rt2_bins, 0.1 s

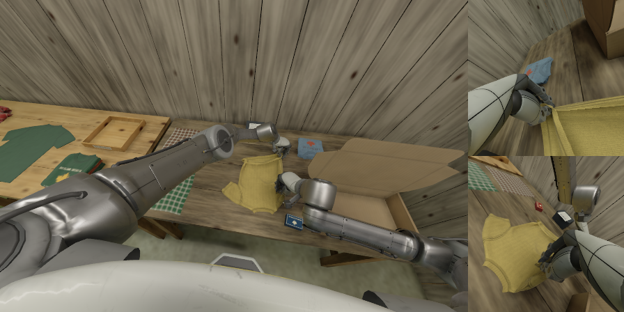R 452 -146 112, 0 0 -100, 92 39 0, 0, tips 19 53 130, 27 62 136, 5 58 134, -12 54 132. L 710 -165 41, 0 -1 -100, -47 89 0, 0, tips 19 -54 130, 29 -60 135, 7 -57 134, -11 -54 131. Base. Head 9 52. Camera 131 8 734, 61 9 -79, 15 -99 0

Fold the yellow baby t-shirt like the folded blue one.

0 129 134 126 128 128 126 255 128 128 128 128 128 128 128 128 128 128 128 128 128 130 130 128 128 128 255 128 128 128 128 128 128 128 128 128 128 128 128 128 128 128 128 128
